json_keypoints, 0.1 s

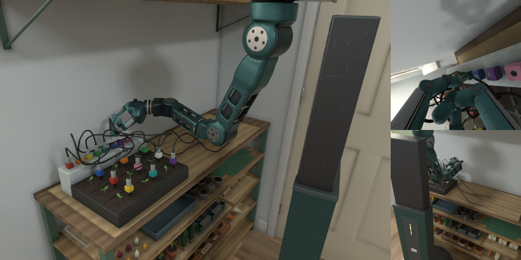R 624 51 1031, 49 68 -55, -73 -3 -69, 14, tips 0 -1 150, -19 -11 99, -20 11 153. Base. Camera -101 779 1476, 41 -82 -41, -89 -46 3
{"arm": {"points": [564.9, -30.4, 1096.6, 636.2, 51.5, 1042.7, 611.6, 50.5, 1019.5], "thumb": [0.0, -1.4, 149.7], "index": [-18.5, -10.7, 99.1], "middle": [-19.8, 11.4, 152.8]}, "base": [0.0, 0.0, 0.000]}

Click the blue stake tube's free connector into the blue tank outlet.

{"arm": {"points": [564.8, -30.3, 1096.7, 635.8, 51.5, 1042.6, 611.7, 50.6, 1019.8], "thumb": [0.0, 13.6, 139.0], "index": [-18.6, -10.3, 99.0], "middle": [8.9, -3.4, 136.0]}}
